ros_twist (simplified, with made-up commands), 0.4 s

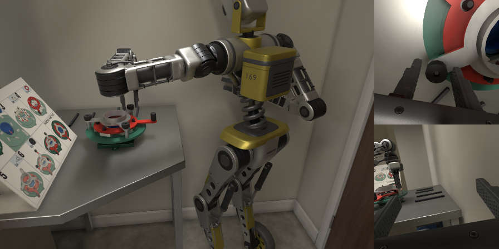R 256 -110 138, 60 76 25, 78 -63 5, 110. L 334 369 110, 0 0 -100, 12 99 0, 44. Base. Camera -626 771 514, 72 -53 -44, -59 -80 -1

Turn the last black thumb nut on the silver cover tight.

right_twist: {linear: {x: 0.000, y: 0.000, z: 0.000}, angular: {x: 0.00, y: 0.00, z: 0.00}}
right_gripper: {position: 0.110}
left_twist: {linear: {x: -0.013, y: -0.008, z: 0.072}, angular: {x: -0.04, y: -0.05, z: 0.11}}
left_gripper: {position: 0.044}
cmd_vel: {linear: {x: 0.000, y: 0.000}, angular: {z: 0.000}}
